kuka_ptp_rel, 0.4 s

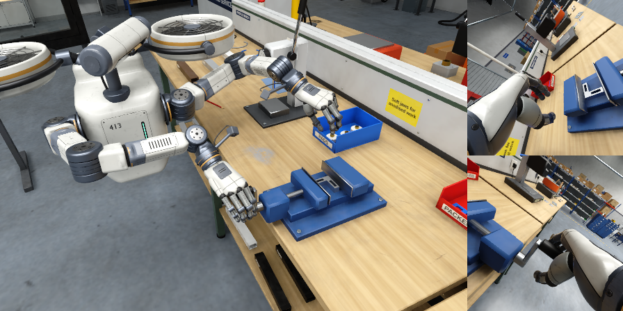R joints 100 -13 -94 82 -135 76 -85, 463 223 997, 27 19 -94, 94 18 30, 47, tips 15 16 124, 21 78 126, 4 79 125, -12 79 122, -27 82 109. L joints 71 118 -55 111 77 -51 17, 357 538 1092, 27 32 -91, -90 -25 -35, 35, tips 15 -22 125, 24 -72 125, 7 -72 125, -10 -40 66, -22 -39 60. Torso joints 522. Camera 1019 -1 1605, -76 28 -59, 38 92 -6

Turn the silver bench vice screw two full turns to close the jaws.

R: PTP_REL {A1 -1.46, A2 -0.89, A3 -1.61, A4 -1.66, A5 -1.30, A6 -1.48, A7 0.62}
R: GRIP(37.6)
R: SET_thumb({thumb_x 0.0, thumb_y -1.5, thumb_z 0.1})
R: SET_index({index_x 0.0, index_y -3.6, index_z 0.1})
R: SET_middle({middle_x 0.0, middle_y -4.5, middle_z 0.1})
R: SET_ring({ring_x 0.0, ring_y -2.5, ring_z 0.0})
R: SET_little({little_x 0.2, little_y -2.5, little_z 0.1})
L: GRIP(34.8)
